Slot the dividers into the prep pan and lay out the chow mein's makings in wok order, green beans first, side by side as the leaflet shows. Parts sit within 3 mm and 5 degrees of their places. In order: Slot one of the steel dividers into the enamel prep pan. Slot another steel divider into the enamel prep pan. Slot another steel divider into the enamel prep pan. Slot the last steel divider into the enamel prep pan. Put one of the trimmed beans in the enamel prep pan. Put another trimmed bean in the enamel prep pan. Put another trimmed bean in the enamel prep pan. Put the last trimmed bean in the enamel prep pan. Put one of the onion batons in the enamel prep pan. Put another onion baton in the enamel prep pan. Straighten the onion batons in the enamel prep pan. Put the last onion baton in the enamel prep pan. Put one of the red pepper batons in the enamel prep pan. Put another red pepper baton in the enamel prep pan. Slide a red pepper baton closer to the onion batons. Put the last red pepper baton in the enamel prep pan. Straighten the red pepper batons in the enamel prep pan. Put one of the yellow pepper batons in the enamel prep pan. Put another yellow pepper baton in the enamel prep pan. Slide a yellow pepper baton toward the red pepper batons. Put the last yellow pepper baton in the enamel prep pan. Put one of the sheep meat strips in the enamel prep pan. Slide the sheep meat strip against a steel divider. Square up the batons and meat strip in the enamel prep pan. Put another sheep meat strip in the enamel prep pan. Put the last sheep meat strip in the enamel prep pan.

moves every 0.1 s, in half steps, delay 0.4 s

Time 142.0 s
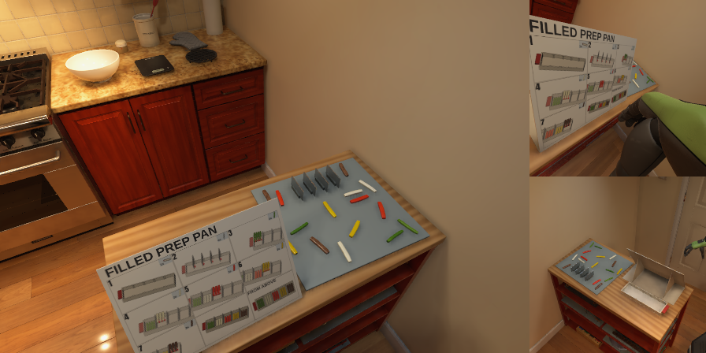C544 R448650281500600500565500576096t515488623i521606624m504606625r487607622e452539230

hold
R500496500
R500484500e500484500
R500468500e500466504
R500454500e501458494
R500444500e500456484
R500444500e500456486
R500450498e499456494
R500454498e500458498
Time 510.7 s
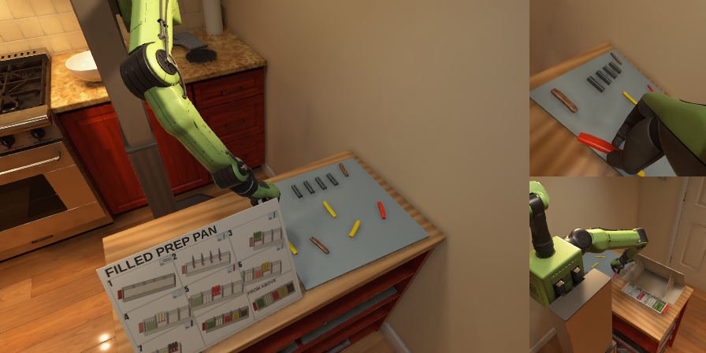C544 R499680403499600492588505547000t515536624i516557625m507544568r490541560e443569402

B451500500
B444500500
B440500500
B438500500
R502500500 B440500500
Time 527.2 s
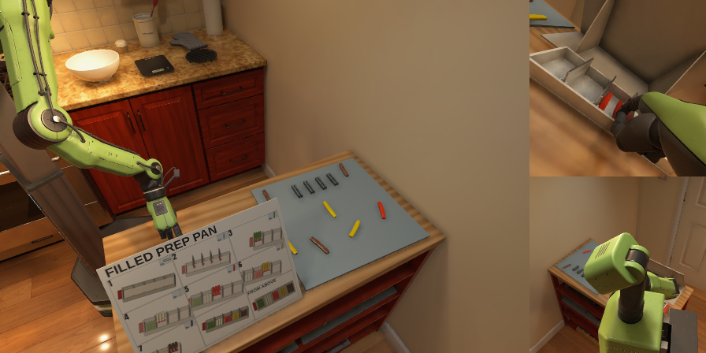C544 R427699395501600491544492410000t533578595i528609622m506540564r490538558e376596398

R498484500
hold
hold
hold
Rt500495506i499500500
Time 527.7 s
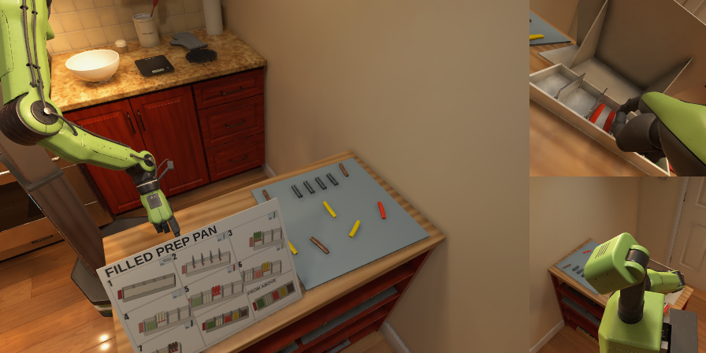C544 R427692395506600492544490411000t533578595i528610622m506540564r490538558e377589392

Rt497473523i494499501m500501503r500500501
Rt491444531i490497502m500502506r500501504
Rt487428524i489496502m501501507r500502506
Rt486438508i492496501m501501506r500502506
Rt489459497m500502505
Rt494479495r500501502
hold
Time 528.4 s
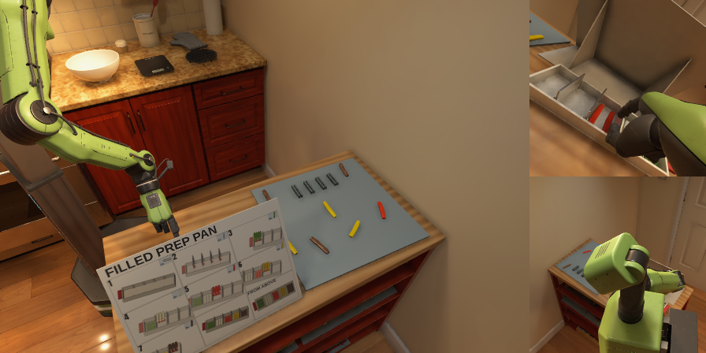C544 R427692395506600492544490411017t528543622i521609623m506541568r490538561e377589392

hold
R500490498500500498500t500513502i500486502
R500478498498500496500t500518502i500482502
R500466498498498496500t500517501i500484501
R498460500499498494500t500512500i500488500
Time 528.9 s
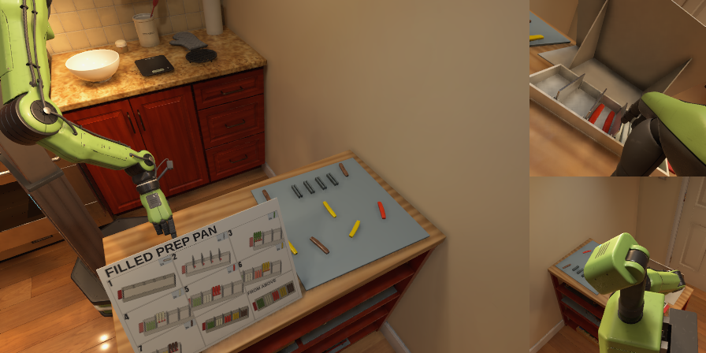C544 R427692395506600492544490411071t515488623i515605624m506543574r490540566e377589392

R496466502t500512500i500488500
R498476502500498496500t500515500i500488500
R498488502t500512500i500488500
Rt500510500i500495500
Rt500502500i500495500
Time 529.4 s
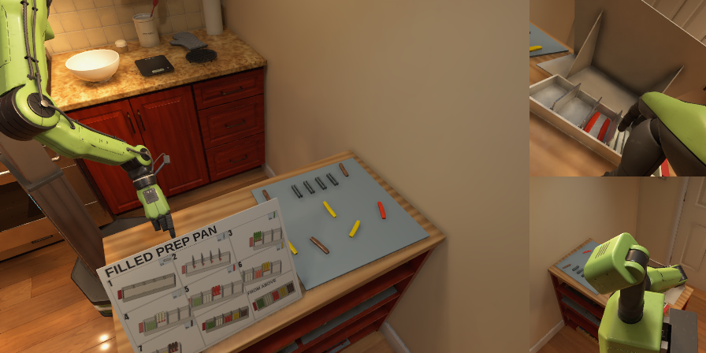C544 R427684395511599492544488411041t515508624i515584625m506543574r490540566e380581388

Rt500502500i500496500
Rt500502499i500495499
Rt500503500i500498500 B500500496
Rt500509498i501491498m500500499r500500499 B500500484
Rt500501500i499500500m500501500r499500500 B500500467
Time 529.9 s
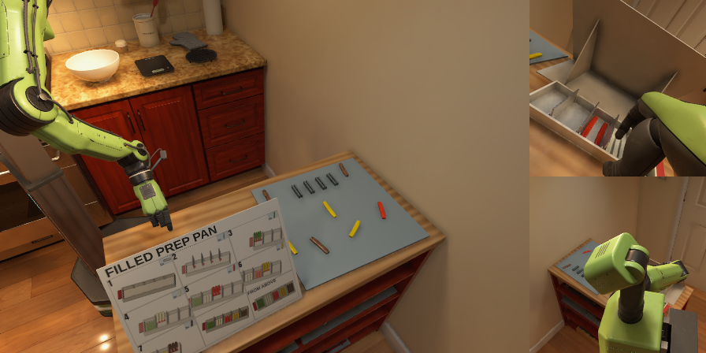C544 R427682395512599492545488412020t515522625i515572626m506543574r490540566e381579387

R498500496r500500501 B500500451
R496500496i499504501m500500501r500500501 B500500440
B500500435
B500500435
B500500440
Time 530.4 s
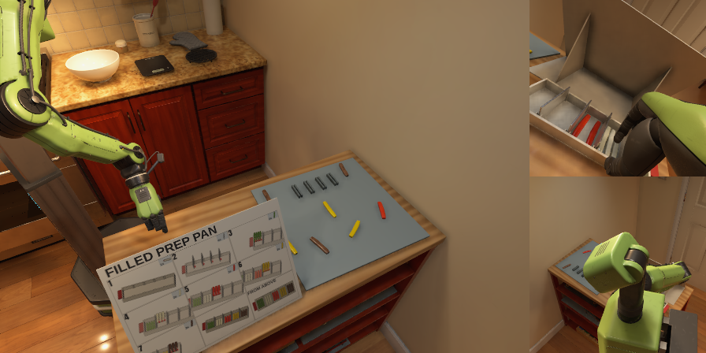C544 R423682390511599491541488409010t515528623i516565624m506543574r490540565e376579384

B500500450
B500500465
B500500482
R502500502 B502500495
R504500502 B506500500
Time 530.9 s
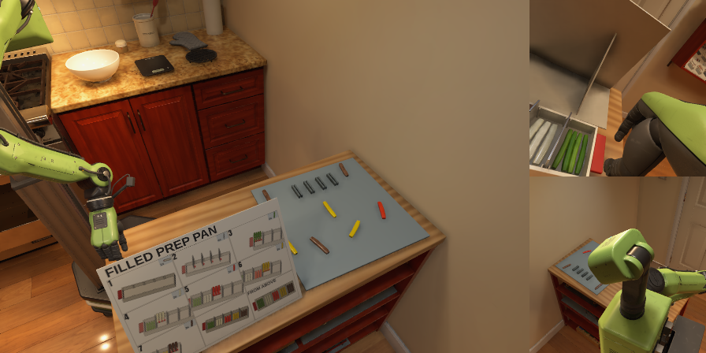C544 R398682365509599489516488402016t515525624i515569625m506543575r490540566e350579371

B512500499
R502500502 B519500498
B526500496
B532500495
B537500494
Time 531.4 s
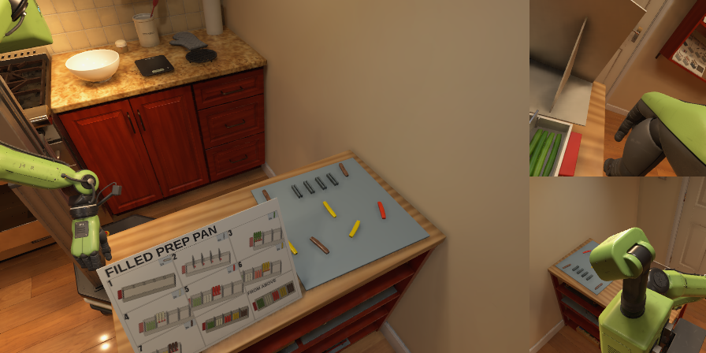C544 R394682362508599489512488401016t515525624i515569625m506543575r490540566e349579371

B542500493
B548500492
B552500491
B557499490
B560499490
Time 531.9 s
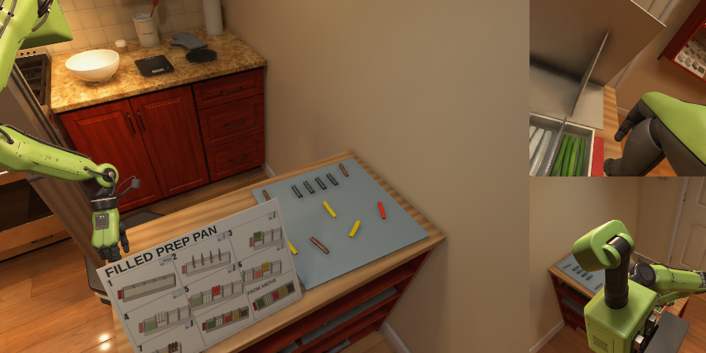C544 R406682369508599488510488401016t515525624i515569625m506543575r490540566e363579380

B563499491
B566499491
B569499490
B571499490
B572499490
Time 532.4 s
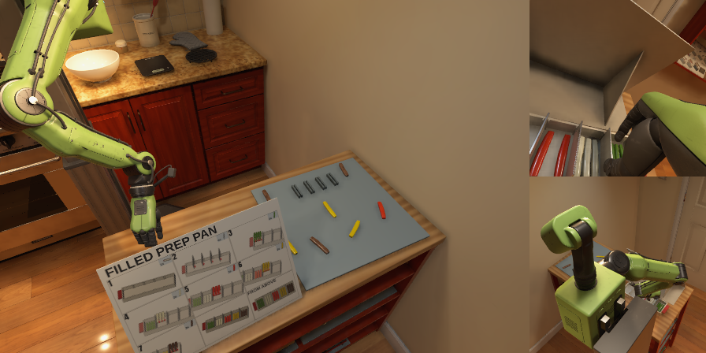C544 R429682381508599488506488401016t515525624i515569625m506543575r490540566e387579394

B572499490
B572499489
B572499489
B570499490
B568500490
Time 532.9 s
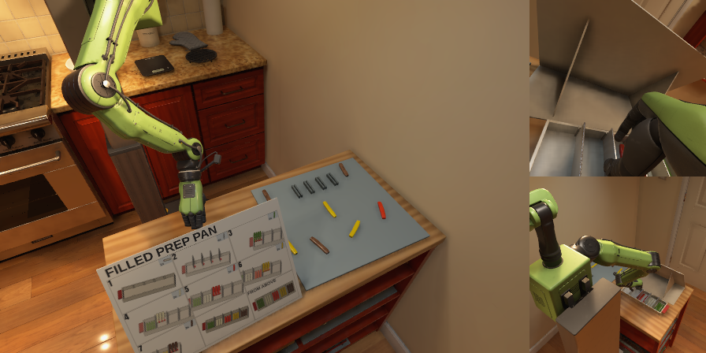C544 R456682393507599488503488401016t515525624i515569625m506543575r490540566e412579406

B566500490
B564499489
B561499489
B557500492
B552500493
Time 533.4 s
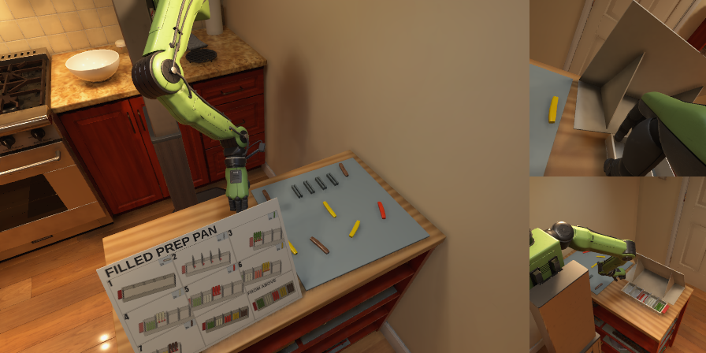C544 R490682408506599488498488401016t515525624i515569625m506543575r490540566e449579424

B548500492
B543500492
B537500493
B531500494
B526500496
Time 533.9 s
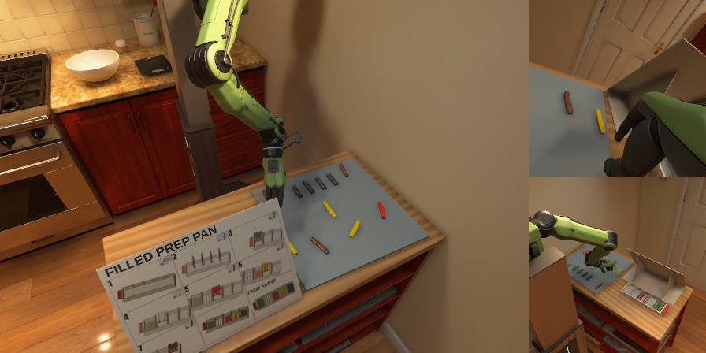C544 R515682417506599487495488401016t515525624i515569625m506543575r490540566e474579434

B520500497
B513500498
B507500499
hold
hold
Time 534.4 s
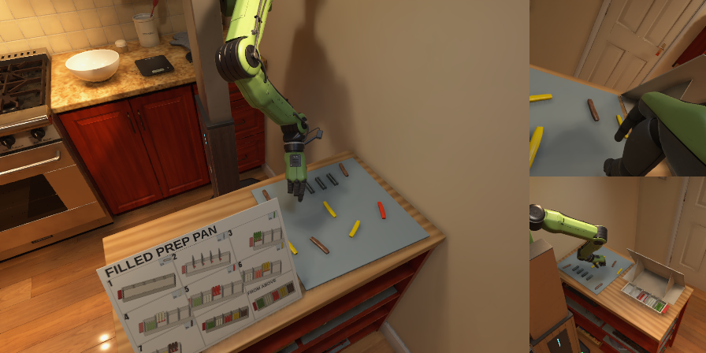C544 R529682422506599487493488401016t515525624i515569625m506543575r490540566e485579439

hold
hold
hold
R508496503502496500500
R514492504502490500500
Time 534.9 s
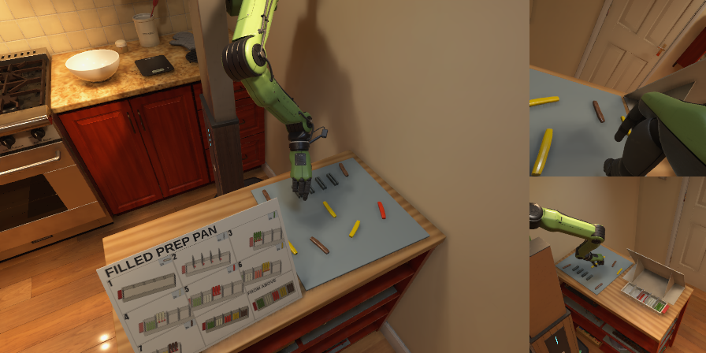C544 R532682423506599487492488401016t515525624i515569625m506543575r490540566e489579440

R521490506504484500500
R529486509506480501500
R537482510508472503500
R542478505508468505500
R542476499503466506500
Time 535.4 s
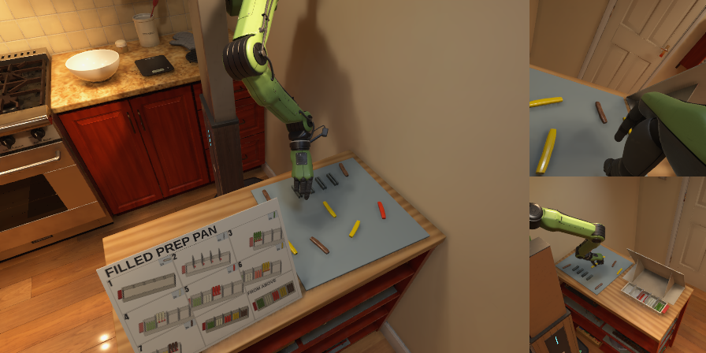C544 R534681423506599489497489401016t515525624i515569625m506543575r490540566e490577438

R545474495497466508500
R555468492489470509500
R564462489481474508500
R568460489477474509500
R565460491477474511500
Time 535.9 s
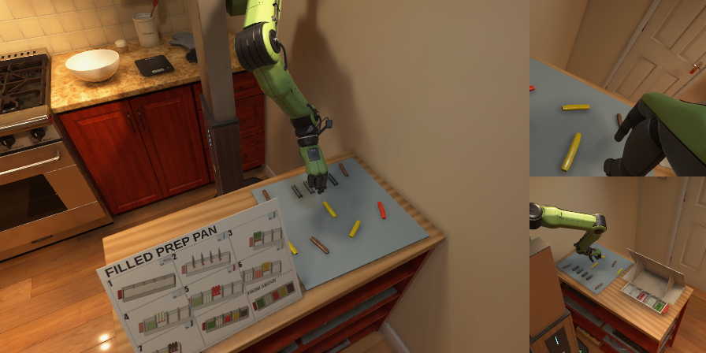C544 R544675424504600495526494404016t515525624i515569625m506543575r490540566e501566433

R555466494478476514500
R545476493482476514500
R539496490497476510500
R538516488512476503500
R534526488522480498500
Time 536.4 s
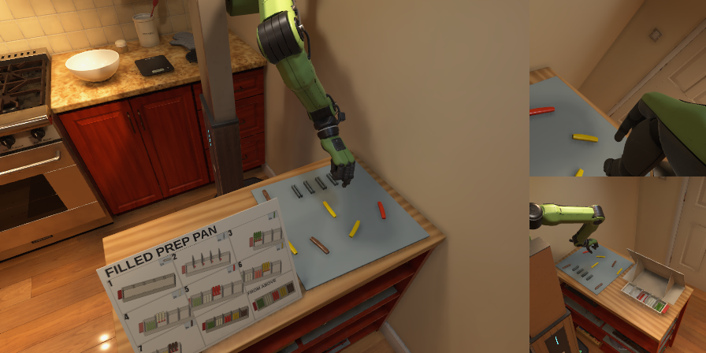C544 R561665421497597477551481416016t515525624i515569625m506543575r490540566e512563432

R527526489528484497500
R521522490528486497500
R519518492528486497500
R517514494530486497500
R513508495530486497500
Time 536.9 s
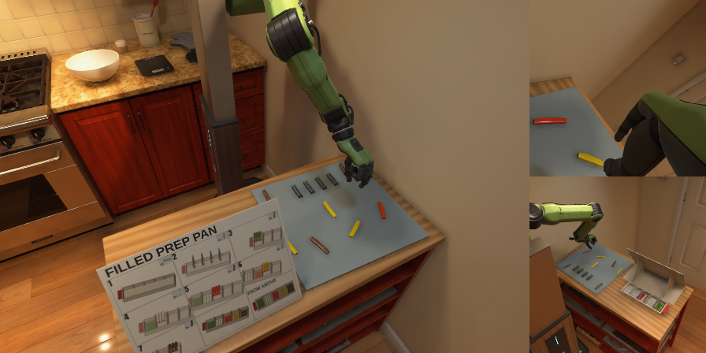C544 R571668419497598482568489427016t515525624i515569625m506543575r490540566e517561431

R508504497530488499500
R506498497528488499500
R504492496530486499500
R500486498530486499500
R496480500530488501500
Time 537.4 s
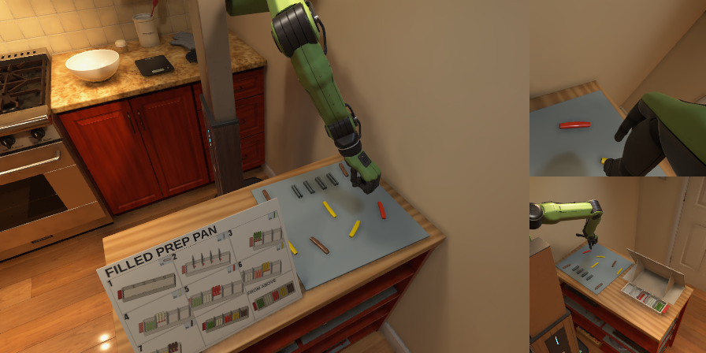C544 R575672418500599510577507437016t515525624i515569625m506543575r490540566e519559431

R492474499530488501500
R490470499530488501500
R490462501528486501500
R502452500524482503500
R518442498518476500500
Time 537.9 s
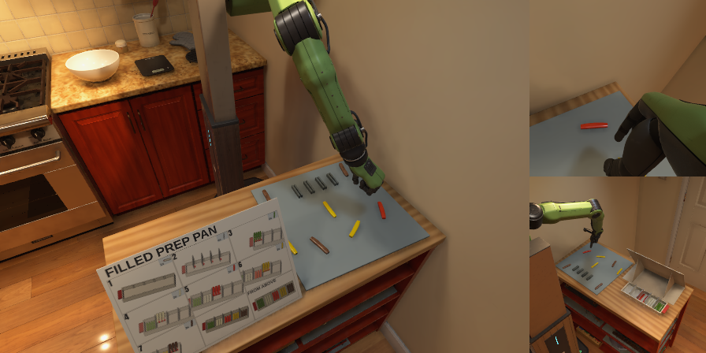C544 R575668418496593538584523451016t515525624i515569625m506543575r490540566e520558431

R545440497507474493500
R563442497498472486500
R564446499492470485500
R558450500489472487500
R550454500494478483500
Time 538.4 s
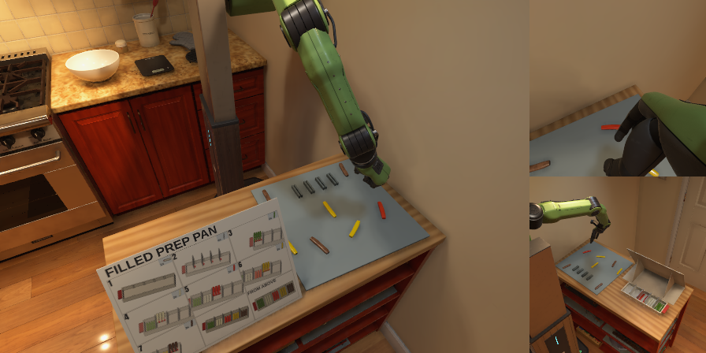C544 R576655418488583555591532472016t515525624i515569625m506543575r490540566e526555432

R542456501500484478500
R534462500503488476500
R524470499502490480500
R518478500502494486500
R512486501501496492500
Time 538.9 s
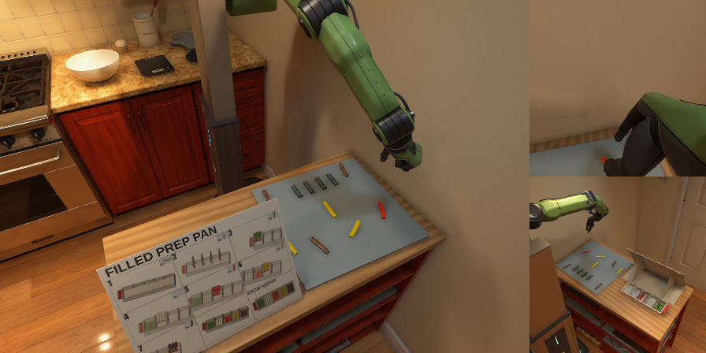C544 R593641417488588546598516494016t515525624i515569625m506543575r490540566e533552433

R506492503500498496500
hold
hold
hold
hold
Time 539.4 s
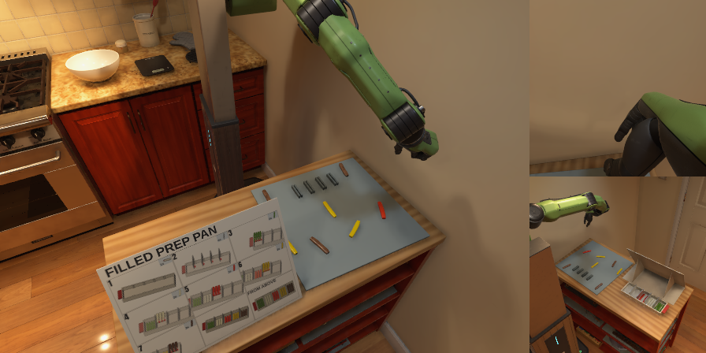C544 R599635417497588547600503502016t515525624i515569625m506543575r490540566e533554433

hold
R500506502
R500516502e500516500
R500526500e500530500
R500536498e500540500
R502544500e498542500
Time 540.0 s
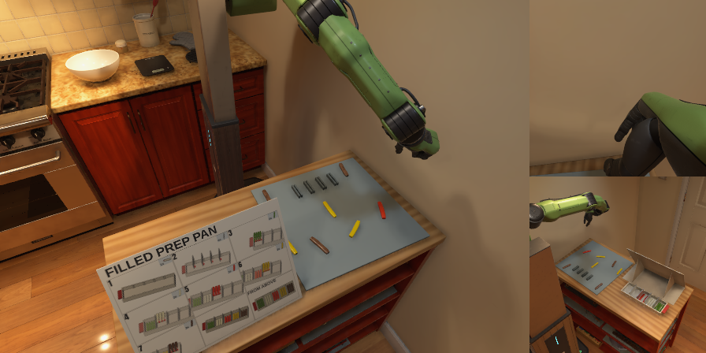C544 R599635417497588547600503502016t515525624i515569625m506543575r490540566e532554433

R502554500e496548500
R500552500e496546500
R500548500e498546500
R502546498e498544500
R502546498e500544500
